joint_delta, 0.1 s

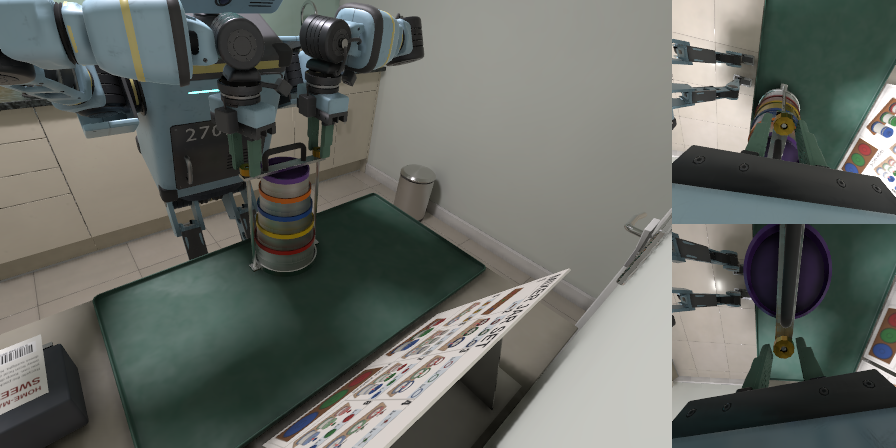R joints 140 26 -97 107 -64 89 -30, 414 -78 270, 0 0 -100, 95 31 0, 34. L joints 136 29 -92 108 113 -93 -10, 410 91 270, 0 0 -100, 100 0 0, 34. Torso joints 450. Base. Camera 953 -313 572, -60 53 -59, 61 79 9

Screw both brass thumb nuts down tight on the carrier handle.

R499500500500499500495500 L521498473499513519651500 B500500500
